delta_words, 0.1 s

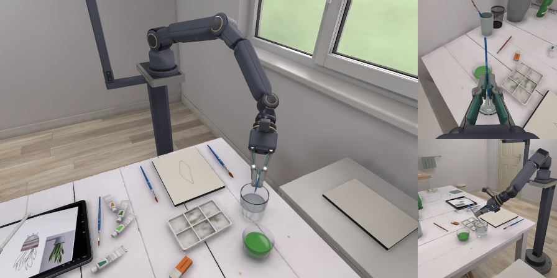R 128 443 445, -19 57 -80, -97 0 23, 3. Camera 600, 0 57 82, 100 -1 0

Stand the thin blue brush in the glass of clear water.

R right 1 down 27 away 4 close 3
